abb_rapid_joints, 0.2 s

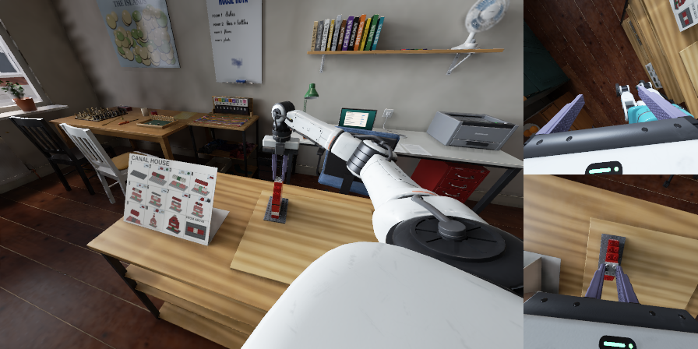R joints 66 69 -50 69 -105 103 57, 464 -567 197, 1 0 -100, -88 -47 0, 25. L joints -14 141 46 94 142 -103 38, 358 257 494, 0 0 -100, 0 -100 0, 128. Torso joints 387. Base. Head -49 33. Camera 128 -67 596, 55 -64 -55, -76 -65 0
T_ROB_R: MoveAbsJ [66.1,68.7,-50.0,69.0,-104.7,102.7,57.3], vmax, fine, tool0;
T_ROB_R: g_MoveTo 24.6;
T_ROB_L: MoveAbsJ [-13.8,140.9,46.0,94.0,142.2,-102.8,38.2], vmax, fine, tool0;
T_ROB_L: g_MoveTo 128.0;
Set_torso [387.1];
Set_base [0.0,0.0,0.0];
Set_head [-49.3,33.1];

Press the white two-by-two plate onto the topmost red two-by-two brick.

T_ROB_R: MoveAbsJ [66.2,68.4,-50.1,68.1,-104.7,102.8,56.4], vmax, fine, tool0;
T_ROB_R: g_MoveTo 40.6;
T_ROB_L: MoveAbsJ [-13.9,141.0,46.1,94.0,142.2,-102.7,38.2], vmax, fine, tool0;
Set_base [-0.1,0.0,0.0];
Set_head [-49.2,33.1];
